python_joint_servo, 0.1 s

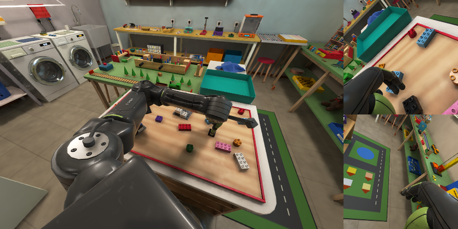R joints -9 82 53 111 87 -98 15, 356 -467 254, 0 0 -100, 100 0 0, 96, tips 15 -12 123, 21 106 124, 4 106 125, -13 107 122, -28 104 102. L joints 74 42 -76 123 44 -101 89, 459 150 59, 0 0 -100, -96 -29 0, 51, tips 15 -14 124, 24 -80 125, 6 -80 125, -10 -41 66, -22 -39 59. Torso joints 315. Base. Head 44 45. Camera 79 55 486, 50 50 -71, 70 -71 0
right.servo_j([-0.153, 1.438, 0.921, 1.933, 1.526, -1.714, 0.258])
right.gripper.move(0.096)
right.move_thumb(0.015, -0.012, 0.123)
right.move_index(0.021, 0.106, 0.124)
right.move_middle(0.004, 0.106, 0.125)
right.move_ring(-0.013, 0.107, 0.122)
right.move_little(-0.028, 0.104, 0.102)
left.servo_j([1.294, 0.728, -1.322, 2.151, 0.775, -1.769, 1.557])
left.gripper.move(0.051)
left.move_thumb(0.015, -0.014, 0.124)
left.move_index(0.024, -0.080, 0.125)
left.move_middle(0.006, -0.080, 0.125)
left.move_ring(-0.010, -0.041, 0.066)
left.move_little(-0.022, -0.039, 0.059)
torso.move(0.315)
base.move(0.000, 0.000, 0.000)
head.move(0.776, 0.787)

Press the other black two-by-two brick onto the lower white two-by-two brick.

right.servo_j([-0.153, 1.438, 0.921, 1.934, 1.526, -1.714, 0.259])
left.servo_j([1.258, 0.724, -1.345, 2.145, 0.729, -1.752, 1.576])
left.gripper.move(0.042)
left.move_thumb(0.015, -0.019, 0.125)
left.move_index(0.024, -0.075, 0.125)
left.move_middle(0.006, -0.076, 0.126)
left.move_ring(-0.010, -0.040, 0.065)
left.move_little(-0.021, -0.039, 0.059)
